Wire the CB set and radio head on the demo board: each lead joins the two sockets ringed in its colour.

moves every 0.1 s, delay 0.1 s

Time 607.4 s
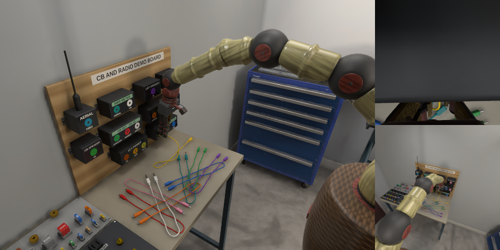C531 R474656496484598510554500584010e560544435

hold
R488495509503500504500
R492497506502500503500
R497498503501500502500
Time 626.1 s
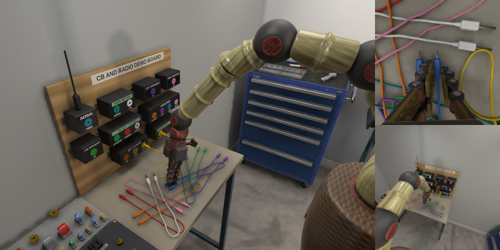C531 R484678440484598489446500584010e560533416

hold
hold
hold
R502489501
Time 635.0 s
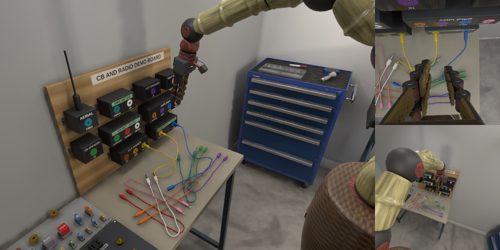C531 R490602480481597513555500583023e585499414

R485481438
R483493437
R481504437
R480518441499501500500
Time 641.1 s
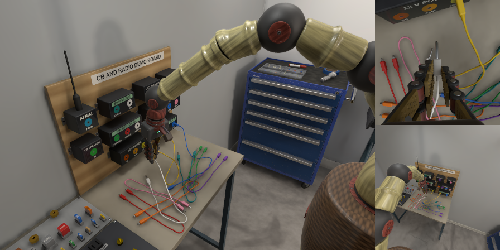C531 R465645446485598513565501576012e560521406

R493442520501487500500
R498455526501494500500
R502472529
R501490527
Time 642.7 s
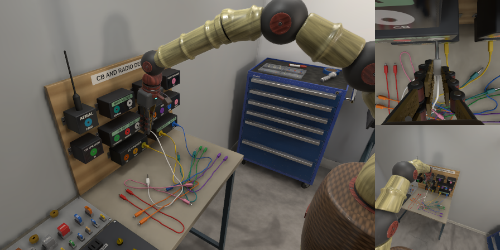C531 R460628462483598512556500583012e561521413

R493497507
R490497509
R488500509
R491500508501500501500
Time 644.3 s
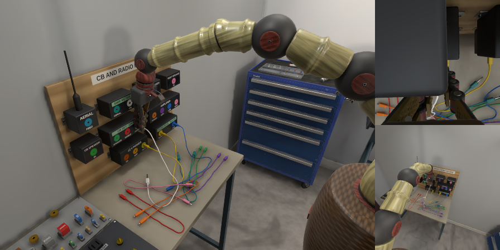C531 R454627466483598512555500584012e555530416

R501499501500501501500
R502499500500500500500
hold
hold
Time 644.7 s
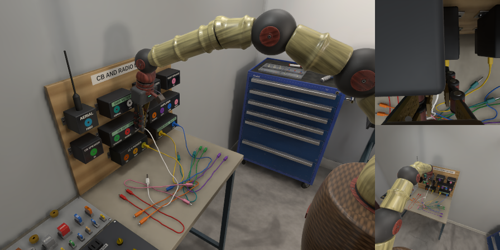C531 R454627466483598511555500584012e557528416

R502499500500501500511
hold
hold
hold
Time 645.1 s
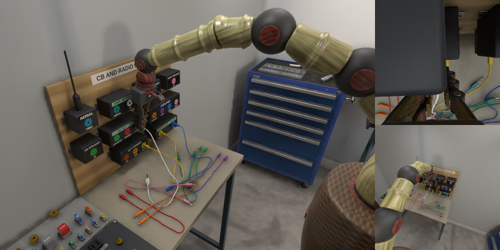C531 R454628466482598512555500583013e557527415

hold
hold
hold
hold
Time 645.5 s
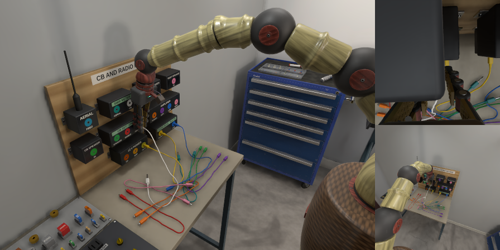C531 R454628466483598512555500583023e557527415

hold
hold
R503490498
R507481494500501500500
R520475488498506501500
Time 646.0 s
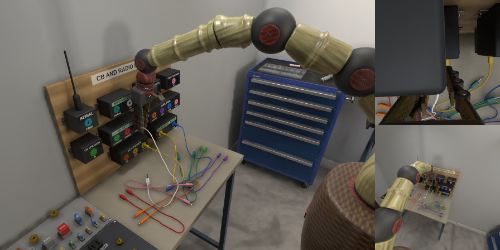C531 R454627466483598512555500583023e558526415

R535479484496514500500
R546488484493526500500
R551499485490536499500
R552509487489542499500
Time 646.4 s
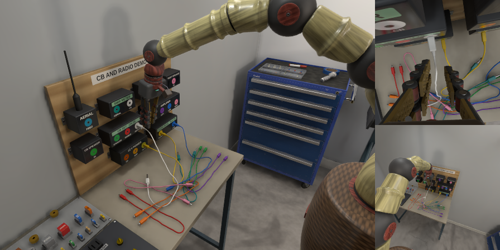C531 R465619460484598510570504571023e566513411

R550512488489545498500
R548515488490546497500
R547517487491545496500
R546521486491545495500
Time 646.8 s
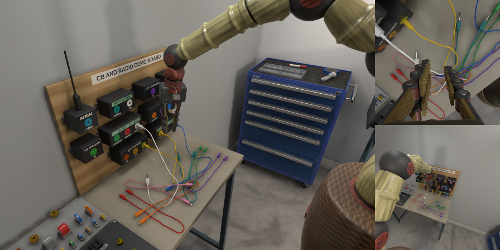C531 R488625454491600503599509508023e577504409

R544523486492546495500
R541527486493546494500
R537531485494546494500
R531536483494546493500
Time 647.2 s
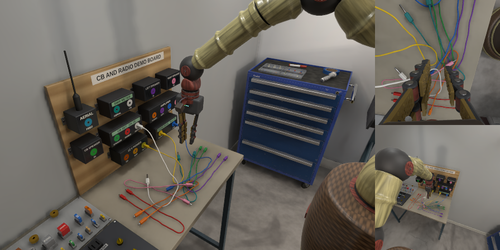C531 R505636449497600496584500446023e580504410

R523539482495545492500
R509544482496543491500
R496547482497540492500
R483544483498530494500
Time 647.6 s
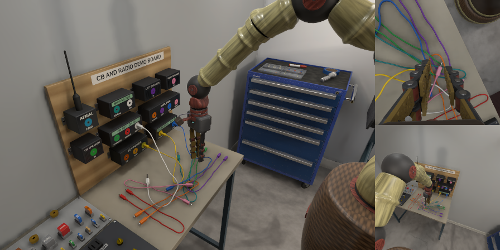C531 R511654441504599489535488407023e573513413

R476538486499519496500
R478528490500509499500
R485519494
R493507497
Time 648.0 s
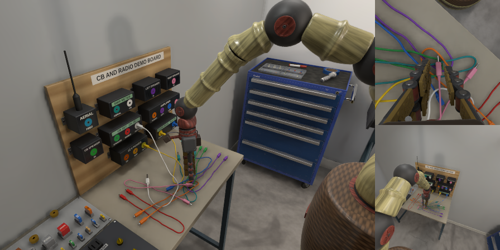C531 R502669436507599486511486402023e563524414

R499500500500500501500
hold
hold
R500501499
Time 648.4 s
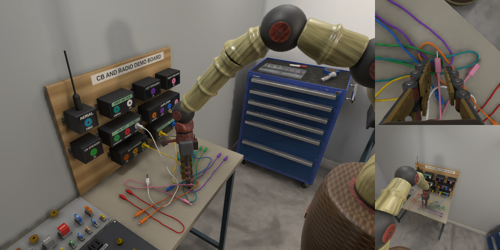C531 R501670436506599486511486402023e563525414

R500504498
R500509497500499500500
R500511498
R500510498
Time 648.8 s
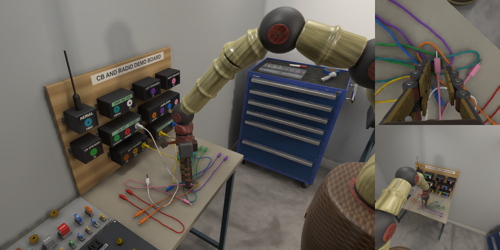C531 R501673435506599487512486402023e561528414

R500506499
hold
hold
hold
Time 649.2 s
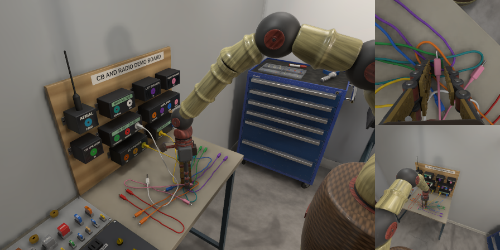C531 R500676435506599487512486402023e560529414

R501499500500500500477
Re494502502
hold
hold
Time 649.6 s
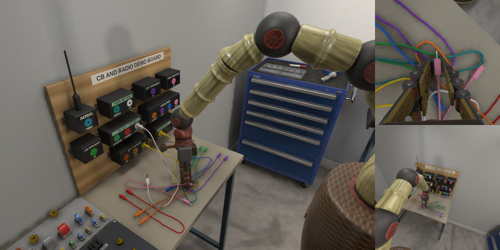C531 R500676435506599487512486402019e560529414

hold
hold
hold
hold
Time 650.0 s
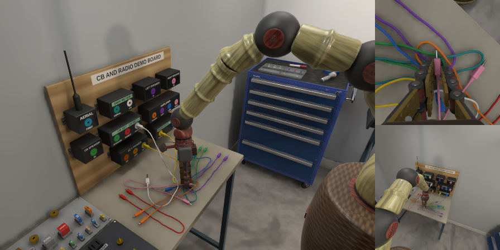C531 R500676435506599487512486402011e560529414

hold
hold
hold
R501491500
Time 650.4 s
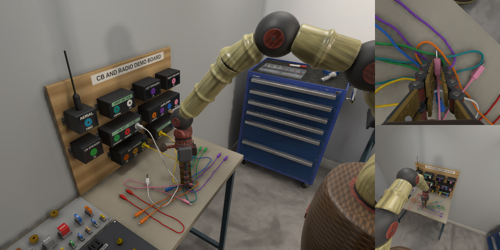C531 R500676435506599487512486402010e560529414

R500483501
R497474502
R494467502
R487459502
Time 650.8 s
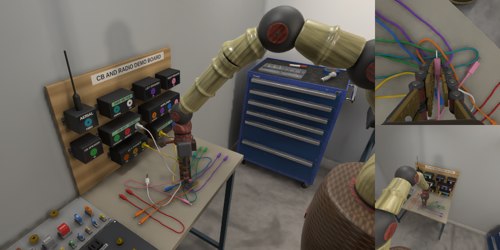C531 R499668435506599487512486402010e562524413

R482453501500498501500
R478449501501494502500
R478448500503489504500
R476446501505482506500
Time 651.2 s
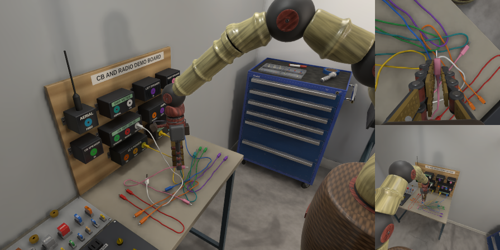C531 R490648435504599489520489403010e565516409

R477448501507476507500
R477449502509472507500
R478450502511470507500
R477449502512468506500
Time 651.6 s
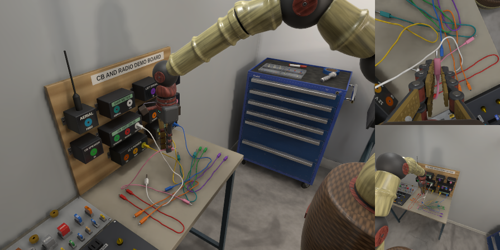C531 R480628436496600501555503417010e570507402

R478449502512468505500
R479449502513469504500
R480449502513470503500
R480449502514470502500
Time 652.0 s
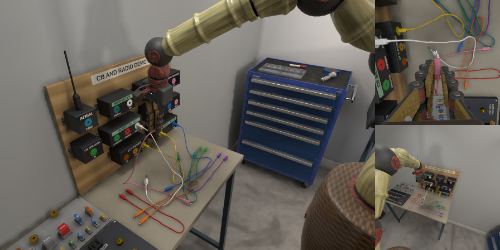C531 R470607437487598516585520451010e574500396

R481449503515470501500
R481449503516471500500
R482449503516472499500
R483449503517472498500
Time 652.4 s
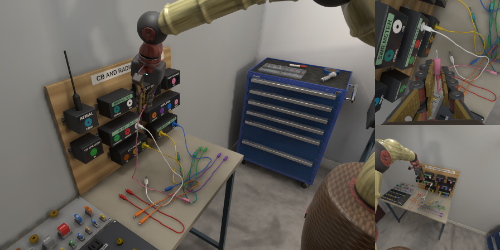C531 R462587438477593529597525495010e577496392

R484447504518472497500
R485447503519473496500
R486447503519474495500
R486446503518477494500
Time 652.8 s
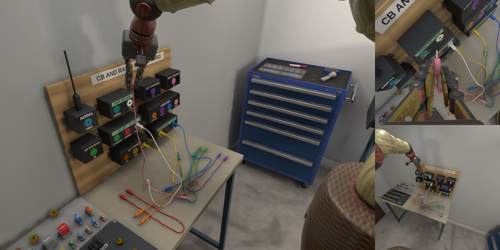C531 R456569439469586540593518533010e579493389

R486445504516480495500
R488445504512486496500
R490447504508491498500
R493453502504496499500
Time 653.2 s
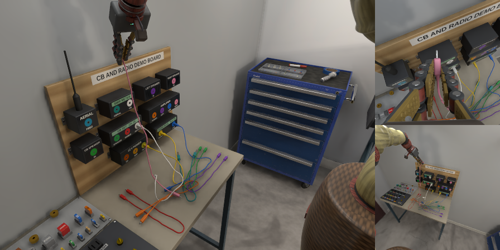C531 R449544440464579549581501558010e578493387

R495462501
R497471500
R499478500
R501488500
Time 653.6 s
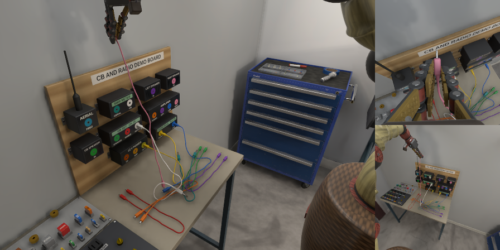C531 R447532441464579550581500559010e575495387

R502494500
hold
hold
hold
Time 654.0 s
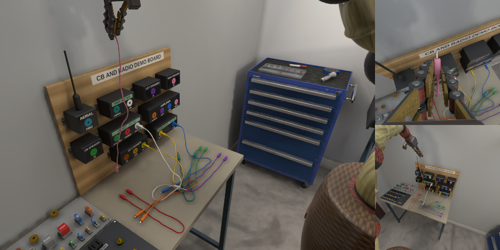C531 R447531441464579550581500559010e575495387

hold
R503499500
hold
hold
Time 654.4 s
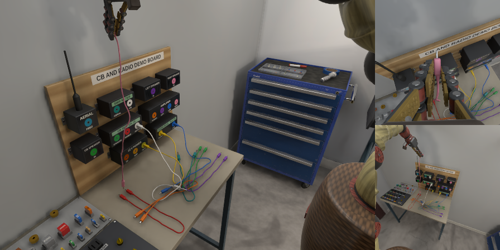C531 R447532441464579550581500559010e575495387

hold
hold
hold
hold
